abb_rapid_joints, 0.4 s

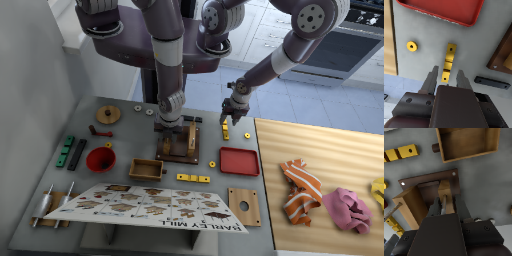R joints -46 45 28 97 -2 10 48, 311 68 74, 0 0 -100, 0 -100 0, 36. L joints 46 31 54 117 0 -22 -42, 183 316 59, 0 0 -100, 7 -100 0, 46. Torso joints 769. Base. Camera 684 82 716, -56 10 -83, -5 99 15
T_ROB_R: MoveAbsJ [-45.7,45.3,27.6,96.9,-1.5,10.1,47.5], vmax, fine, tool0;
T_ROB_R: g_MoveTo 36.4;
T_ROB_L: MoveAbsJ [46.1,31.4,53.6,117.0,-0.2,-22.3,-41.9], vmax, fine, tool0;
T_ROB_L: g_MoveTo 46.4;
Set_torso [769.1];
Set_base [0.0,0.0,0.0];

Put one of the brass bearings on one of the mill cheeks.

T_ROB_L: MoveAbsJ [46.1,33.4,54.0,115.1,-0.2,-22.7,-41.9], vmax, fine, tool0;
Set_base [0.1,0.0,0.0];
